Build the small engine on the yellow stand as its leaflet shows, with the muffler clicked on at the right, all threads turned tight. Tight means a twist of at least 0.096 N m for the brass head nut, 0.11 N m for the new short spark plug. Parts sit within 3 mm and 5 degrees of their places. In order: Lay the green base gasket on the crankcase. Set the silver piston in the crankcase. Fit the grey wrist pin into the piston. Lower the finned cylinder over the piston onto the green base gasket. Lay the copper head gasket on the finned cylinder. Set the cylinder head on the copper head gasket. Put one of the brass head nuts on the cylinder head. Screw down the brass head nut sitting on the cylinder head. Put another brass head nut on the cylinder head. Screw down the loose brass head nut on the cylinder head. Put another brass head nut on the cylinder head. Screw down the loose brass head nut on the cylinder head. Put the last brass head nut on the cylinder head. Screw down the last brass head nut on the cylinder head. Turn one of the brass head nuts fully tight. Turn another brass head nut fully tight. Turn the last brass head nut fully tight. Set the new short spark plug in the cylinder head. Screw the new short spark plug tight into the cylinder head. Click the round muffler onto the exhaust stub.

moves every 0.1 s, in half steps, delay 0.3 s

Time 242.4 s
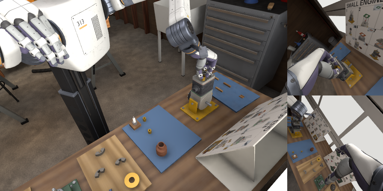C541 R440543341500600500591500458096t515488623i521606624m504606625r487607622l472604602e346534334 L548612398500600500401500484002t515466624i516441626m507456571r490459563l479460556e529539476

L502500500498602502500t501488496i502511496m500500497l500499498e506510578
L502500500498594500500t501487496i502512496m500500497r500499497l500499498e500502558
L502500500498584500500t501486495i502513495m500500497l500499498
L502500500498576502500m500499498l500499498
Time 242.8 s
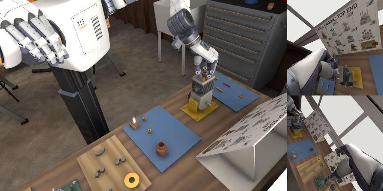C541 R440543341500600500591500458096t515488623i521606624m504606625r487607622l472604602e346534334 L548612398500600501419499559002t516466624i516442626m507456567r490460559l479460554e531540494

L504500498500572502500m500499498r499499499
L504500498498556500500
L502498500498530500500
hold
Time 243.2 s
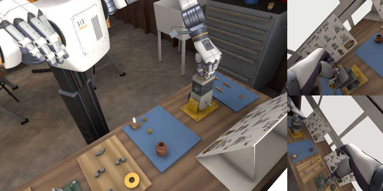C541 R440543341500600500591500458096t515488623i521606624m504606625r487607622l472604602e346534334 L548612398500600500465500594002t516466624i516442625m507456564r491459557l478458551e532544500

hold
hold
L502498498500496500500t500493498i501506498
L502496498500488500500t501500500i500501500
